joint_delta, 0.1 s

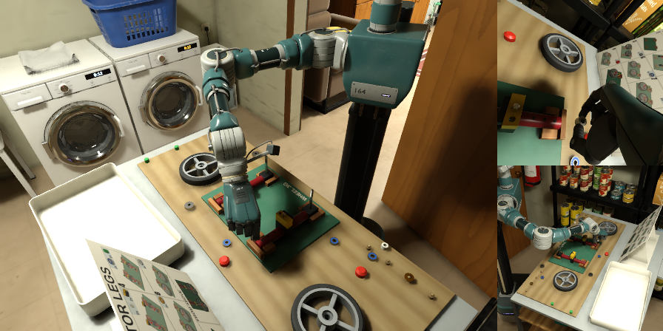R joints 90 46 -98 85 93 -44 -5, 638 -134 86, 0 0 -100, 73 68 0, 3, tips 18 33 106, 18 59 108, 6 45 63, -10 42 56, -22 42 51. Torso joints 684. Base. Camera 1060 118 703, -67 -39 -64, -47 88 -5

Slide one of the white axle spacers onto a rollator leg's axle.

R535530495606450478602497t501511495i502489494m500500500r500501500l500500500 B500500500
